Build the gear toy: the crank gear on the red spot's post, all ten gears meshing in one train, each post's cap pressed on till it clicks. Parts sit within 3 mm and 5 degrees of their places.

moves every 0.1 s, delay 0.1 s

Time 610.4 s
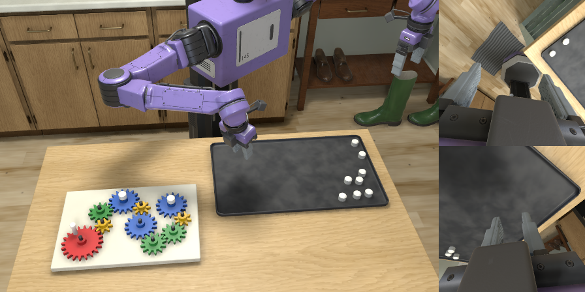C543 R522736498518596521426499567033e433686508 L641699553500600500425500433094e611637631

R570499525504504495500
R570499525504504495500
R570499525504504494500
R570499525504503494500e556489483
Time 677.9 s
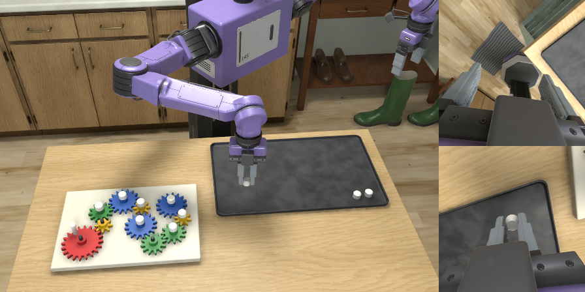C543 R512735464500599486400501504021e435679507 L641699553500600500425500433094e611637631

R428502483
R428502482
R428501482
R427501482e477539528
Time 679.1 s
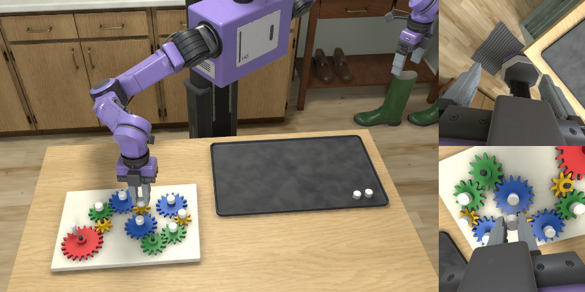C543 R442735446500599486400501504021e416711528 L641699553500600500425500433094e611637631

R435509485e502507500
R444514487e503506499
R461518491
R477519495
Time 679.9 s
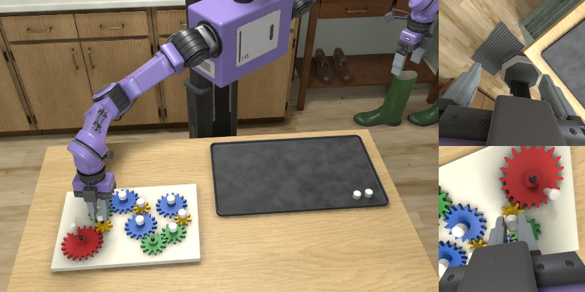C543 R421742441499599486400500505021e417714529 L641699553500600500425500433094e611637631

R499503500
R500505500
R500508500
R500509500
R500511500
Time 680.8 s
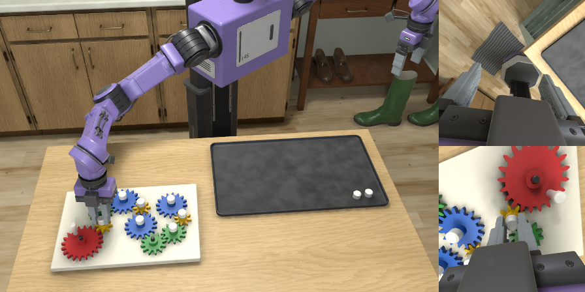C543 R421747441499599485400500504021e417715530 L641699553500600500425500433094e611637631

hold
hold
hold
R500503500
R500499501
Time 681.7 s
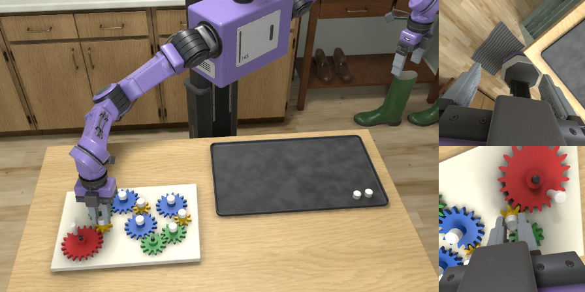C543 R421747441499599486400499504021e417715530 L641699553500600500425500433094e611637631

R500498500500500499512
hold
R500498501
Re501503500
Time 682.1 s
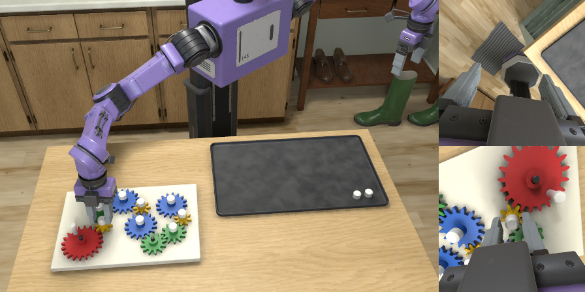C543 R421746441500599486400500504033e417715530 L641699553500600500425500433094e611637631

R500496500
R501489500
R510479501500498500500
R525471505500494500500
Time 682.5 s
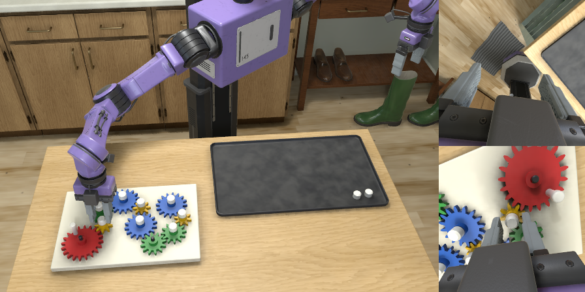C543 R422744441500599486400500504033e417714529 L641699553500600500425500433094e611637631

R543471507500489500500
R558480510501487500500e501492494
R567489511501485500500
R572496513501485500500
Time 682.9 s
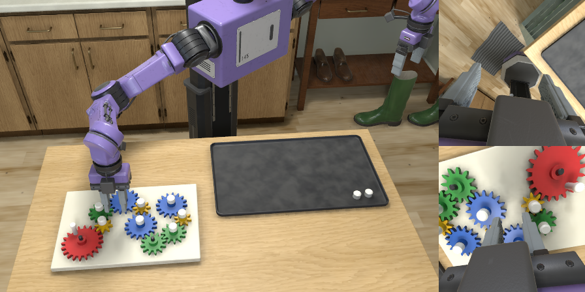C543 R441736444501599486401500489033e417711528 L641699553500600500425500433094e611637631

R573499513500484500500
R574500514500485500500
R574500513500485499500
R574500513501485499500
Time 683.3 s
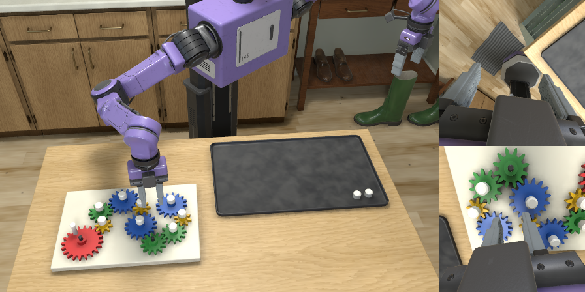C543 R461736448503599486403499474033e418707524 L641699553500600500425500433094e611637631

R574500513501484499500
R573500513500484499500
R574500513500484499500
R573500513500484499500
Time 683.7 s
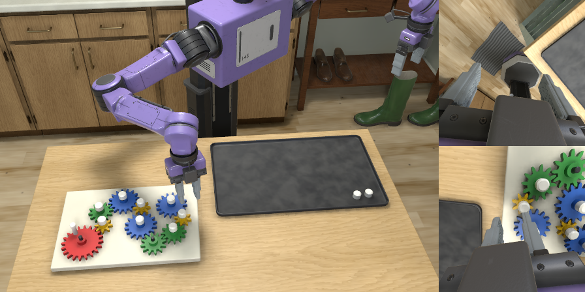C543 R485736452505599487409499458033e422696516 L641699553500600500425500433094e611637631

R574500513500485499500
R573500513500485499500
R574500513500485499500
R573500513500484499500
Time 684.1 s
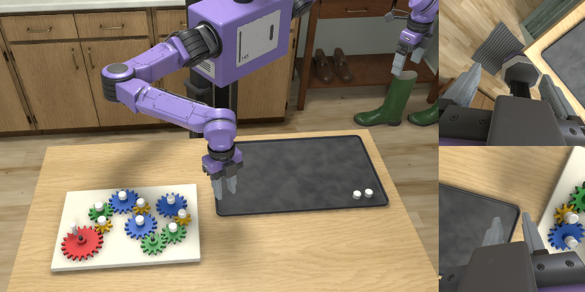C543 R509736457507599489418499443033e434680508 L641699553500600500425500433094e611637631

R574500513500484499500
R574500513500484498500
R574500513500485498500
R574499513500485498500
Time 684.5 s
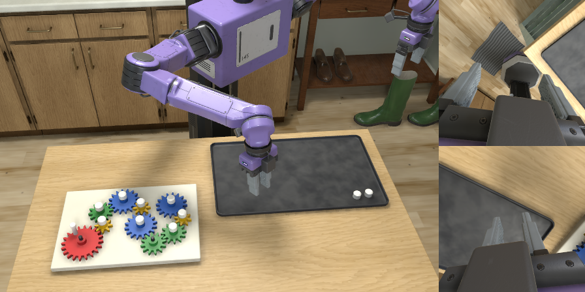C543 R533736461509599490429499429033e452669502 L641699553500600500425500433094e611637631

R574499513500485499500
R574499513500484499500e563494493
R574500513499484499500e564500496
R574500513499484499500e564505499
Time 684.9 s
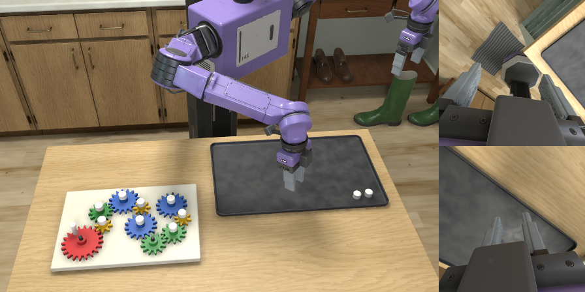C543 R556736466510599492442500418033e473666499 L641699553500600500425500433094e611637631

R574500513499485499500e565508504
R573500513500485499500
R573504513500485499500
R572510513500485499500
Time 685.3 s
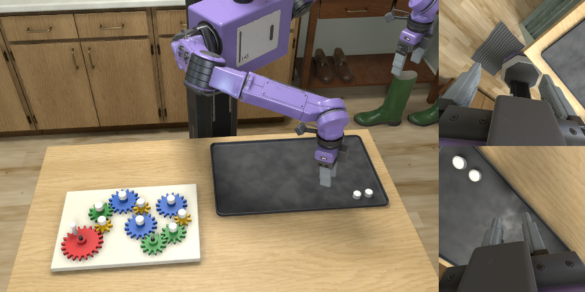C543 R580736470511599495457500410033e496669501 L641699553500600500425500433094e611637631

R563520511499485499500
R549532509499484499500
R531537505499486498500
R516533502499490498500
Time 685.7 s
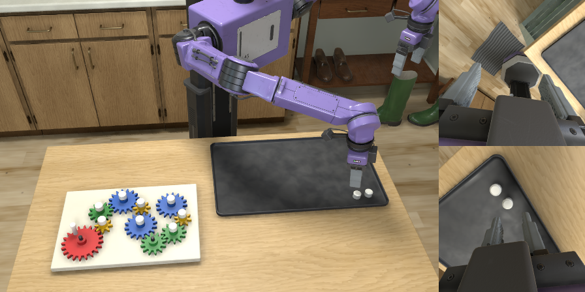C543 R598745474512599497474500404033e514678508 L641699553500600500425500433094e611637631

R506523500
R502512499499497499500
hold
hold
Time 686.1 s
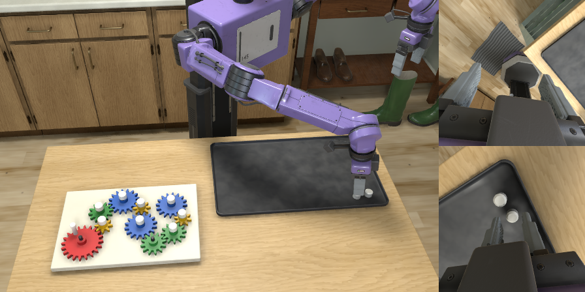C543 R599750474514599497479500402033e516682508 L641699553500600500425500433094e611637631

R500500500500500500500
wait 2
R500503500
R500507500
R500513500e500509499
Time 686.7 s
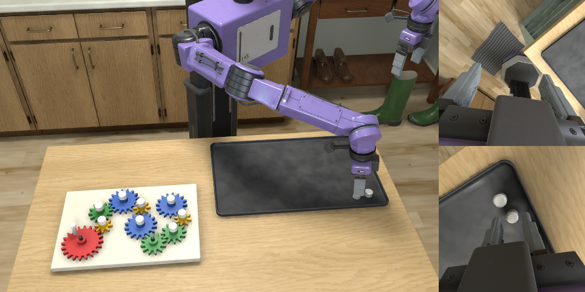C543 R599751474514599497479500402033e516682508 L641699553500600500425500433094e611637631

R499516499e500511498
R499515499
R499513500
hold
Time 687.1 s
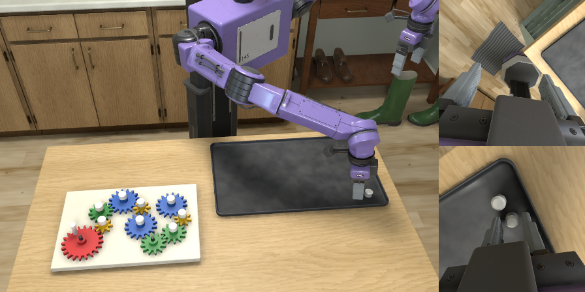C543 R599756474513599497479500402033e516685508 L641699553500600500425500433094e611637631

hold
R500501500
R500500500500500500467
hold
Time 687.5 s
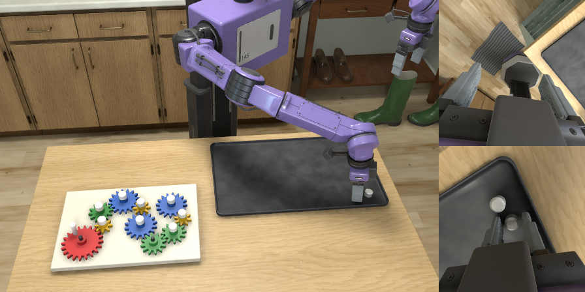C543 R599757474514599497479500402033e516686508 L641699553500600500425500433094e611637631

hold
hold
R500498500
R500492500
R499483500
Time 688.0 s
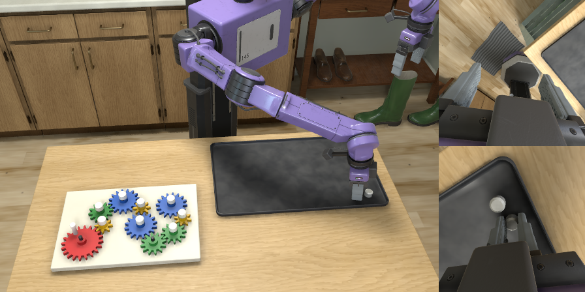C543 R599757474514599497479500402020e516685508 L641699553500600500425500433094e611637631

R496467499
R490453497
R476448492
R461453488e458471484
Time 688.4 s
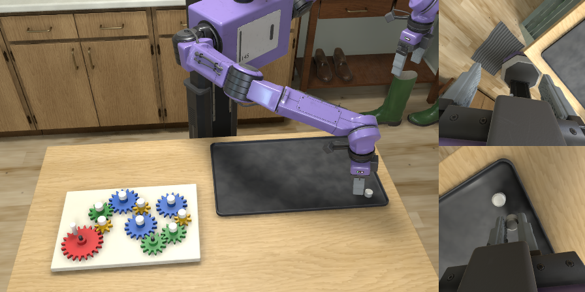C543 R598746474514599496479499402021e512678506 L641699553500600500425500433094e611637631

R446468483e444477481
R437482480e439484481
R432493479e437491483
R431498479e437495487
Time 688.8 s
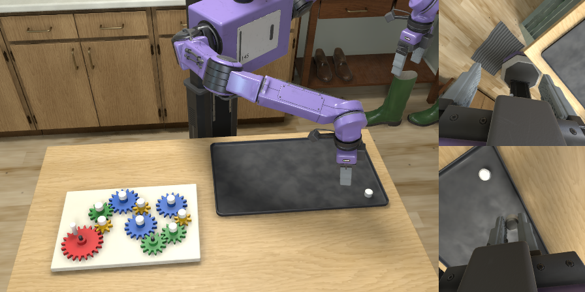C543 R578736467514599496478499402021e493671500 L641699553500600500425500433094e611637631

R430500479e438499491
R430500479e440502495
R430500478e441505499
R430500478e443507502
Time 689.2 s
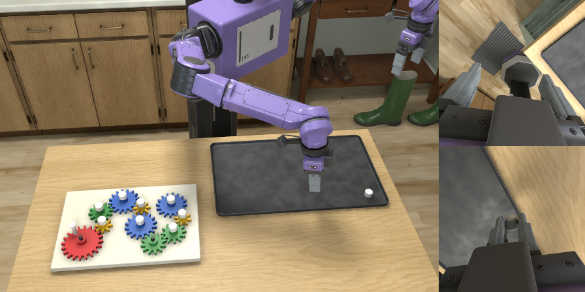C543 R559735461514599496479500402021e473671497 L641699553500600500425500433094e611637631

R430501478e445509505
R430501478e448511507
R430501478e451514509
R430501478
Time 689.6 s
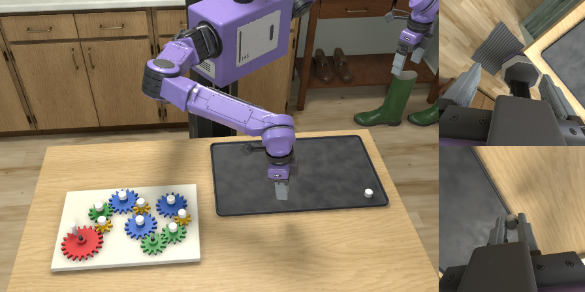C543 R536735453514599497479500402021e455675499 L641699553500600500425500433094e611637631

R430501478
R430501478
R430501479
R430500479
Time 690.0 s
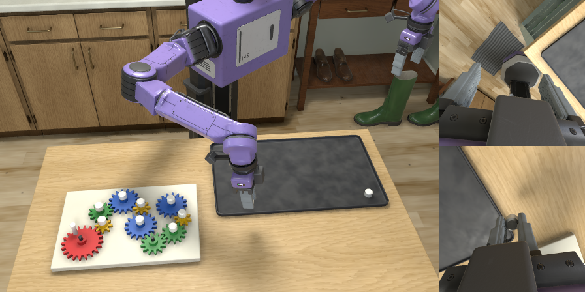C543 R514735446514599497479500402021e441680503 L641699553500600500425500433094e611637631

R429501478
R430501478
R430501478
R430501478
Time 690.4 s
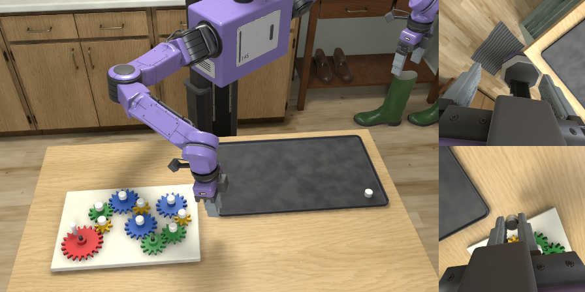C543 R488735437514599497479500402021e433684508 L641699553500600500425500433094e611637631

R430501478
R431503479
R437508481
R446514483
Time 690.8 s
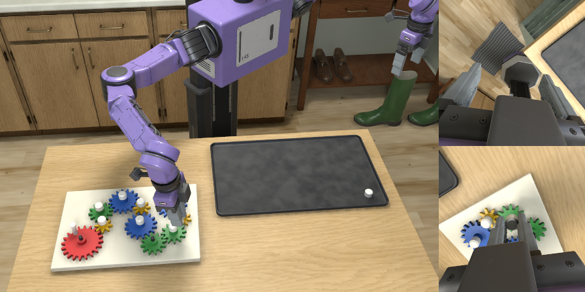C543 R469736431514599497479500402021e429687510 L641699553500600500425500433094e611637631

R463518488
R478519493
hold
R497507500
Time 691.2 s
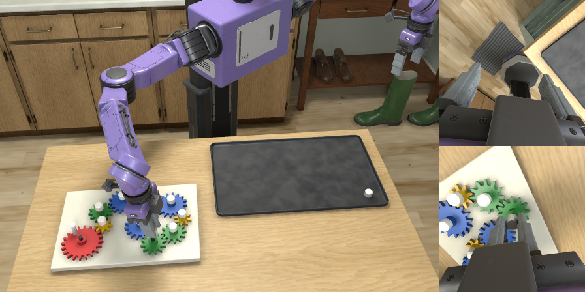C543 R457741427514599497479500402021e429688510 L641699553500600500425500433094e611637631

hold
hold
R500500500
hold
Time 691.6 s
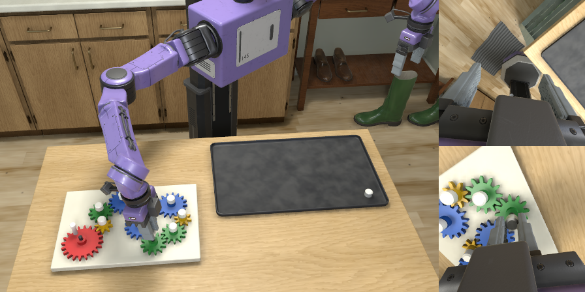C543 R456742427514599497479500402021e429688511 L641699553500600500425500433094e611637631

R500501500
R501504500
R501507501
R501509501
R500510500
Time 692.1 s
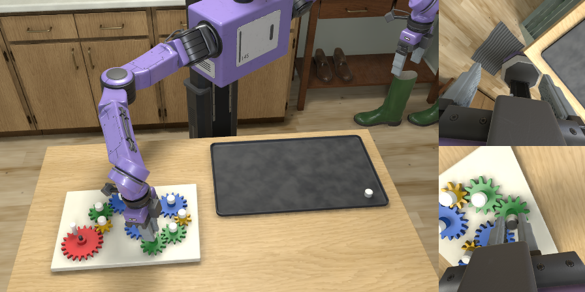C543 R457744427513599497479500402021e429688510 L641699553500600500425500433094e611637631

R500511500
R500511500
R500511500
R500509500
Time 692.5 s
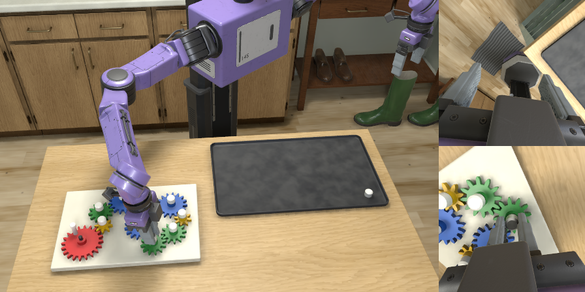C543 R457747427514599497479500402021e429689510 L641699553500600500425500433094e611637631

R500509500
hold
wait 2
R499503500
R499498500
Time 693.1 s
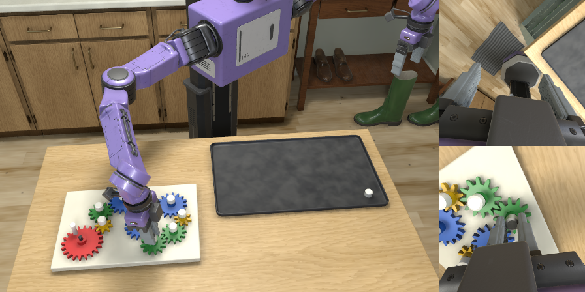C543 R457747427514599496479499402021e429689510 L641699553500600500425500433094e611637631

hold
R499497500
hold
hold
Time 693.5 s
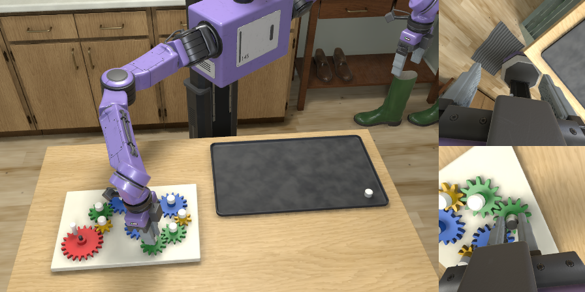C543 R457747427513599497479500402021e429689511 L641699553500600500425500433094e611637631

hold
R500500500
hold
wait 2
R500500501500500500512
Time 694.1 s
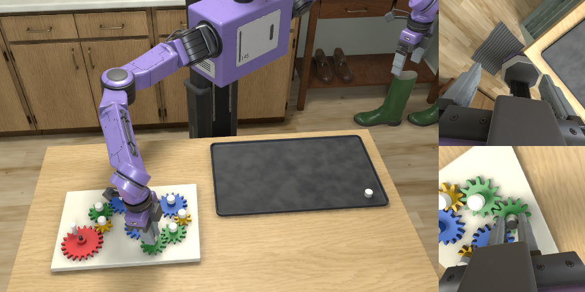C543 R457747427513599497479500402021e429689510 L641699553500600500425500433094e611637631

hold
hold
R500499500
R500496500
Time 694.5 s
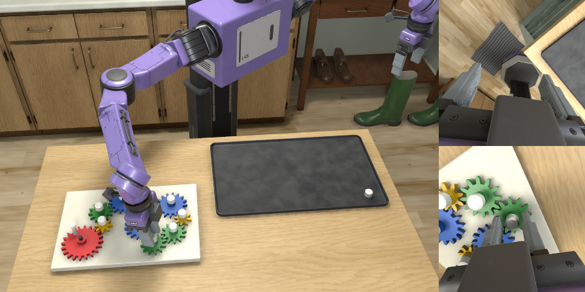C543 R457747427513599496479499402033e428689511 L641699553500600500425500433094e611637631

R500489500
R505480501501498500500
R518472506501491502500
R534470511501484503500
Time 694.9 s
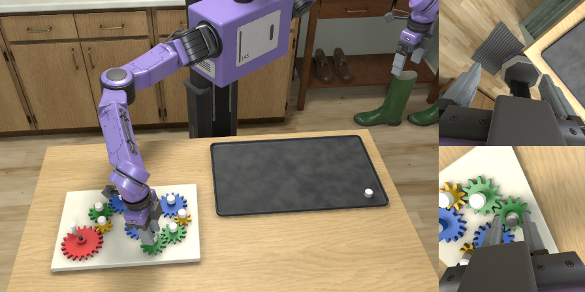C543 R457743427514599497480500402033e429688510 L641699553500600500425500433094e611637631

R549476516500478505500
R559486519500475505500
R564494521500474506500
R565498521500474505500
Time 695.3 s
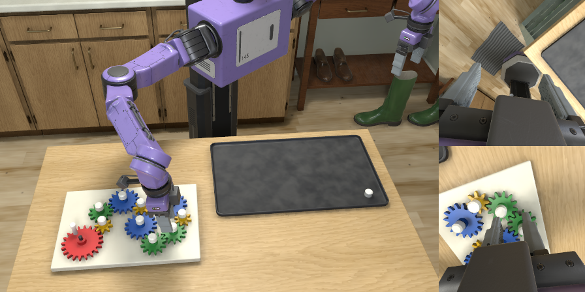C543 R473736433509600500503499400033e432684508 L641699553500600500425500433094e611637631

R565499521500474505500
R565500521499474505500
R566500521499474505500e530486486
R566500521498474505500
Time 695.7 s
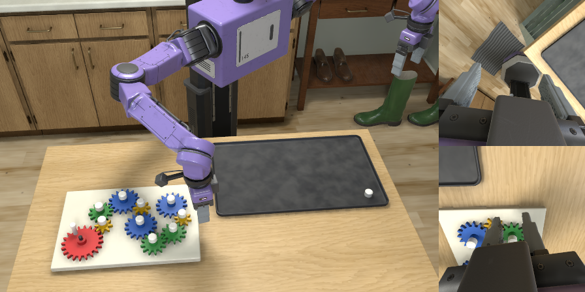C543 R494736440502600501533500406033e441679504 L641699553500600500425500433094e611637631

R566500521498473504500
R566500520497473504500
R566499520497474504500
R566499520496474504500e544490490
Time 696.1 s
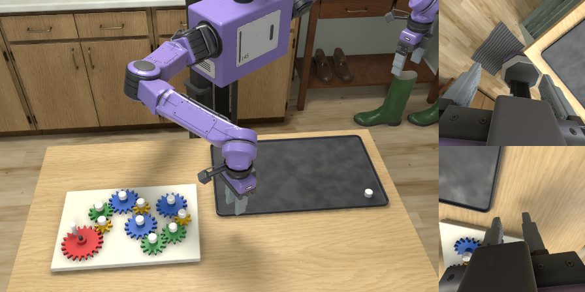C543 R516736446497600498560500420033e454674500 L641699553500600500425500433094e611637631

R566499520496474503500e545494491
R566500520496474503500
R566500519496474503500
R567500519495474502500
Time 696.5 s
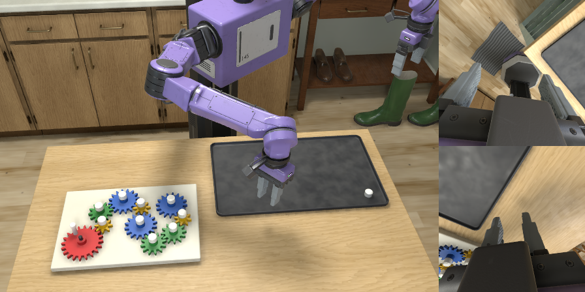C543 R537736453493599492581500441033e469672497 L641699553500600500425500433094e611637631

R568500519495473502500
R568500520495473501500e551502503
R567499519495474501500e552505505
R567499519495474501500e551508508
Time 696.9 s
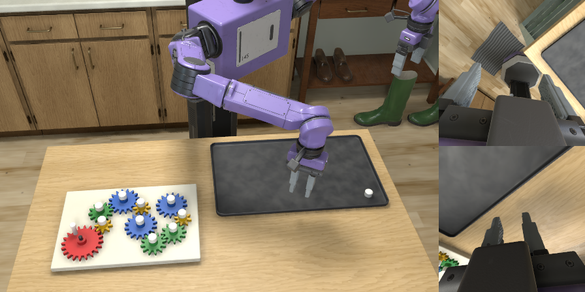C543 R559736460494599485595501468033e487672498 L641699553500600500425500433094e611637631

R567499518494474500500
R568499519494474500500
R569500519494474499500
R568502519494474499500
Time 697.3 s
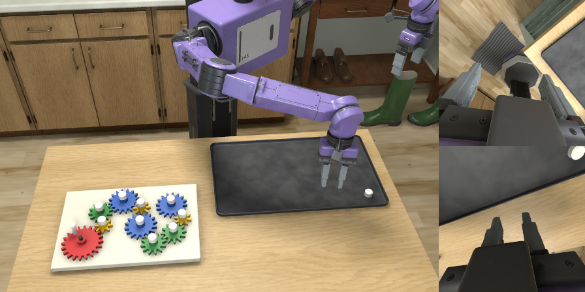C543 R581736466498598478600501497033e504674503 L641699553500600500425500433094e611637631

R567508518494473498500
R561517516494473498500e543522524
R548529512494473498500e529525517
R532535507494476498500e515524508
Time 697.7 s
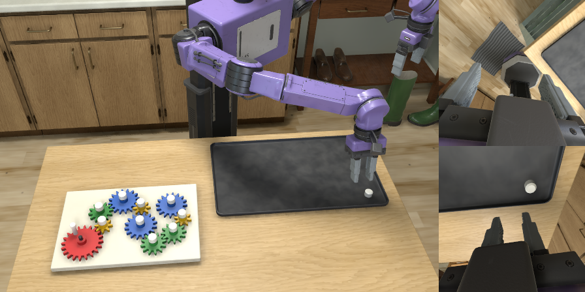C543 R603739473507596473596501527033e520681511 L641699553500600500425500433094e611637631

R517532503496482498500e503520500
R507523500497489498500
R501512499
hold
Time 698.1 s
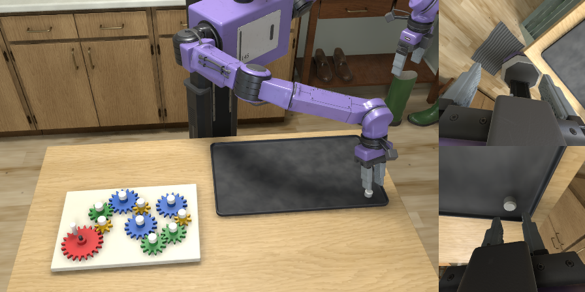C543 R609749475514595472589501546033e521686511 L641699553500600500425500433094e611636631

hold
hold
hold
R499504499
R499508500
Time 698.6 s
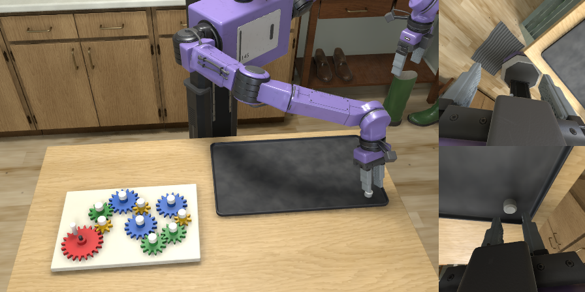C543 R609750475515595471589500546033e520686511 L641699553500600500425500433094e611637631

R499513500
R500516500
R500515500
R500512500
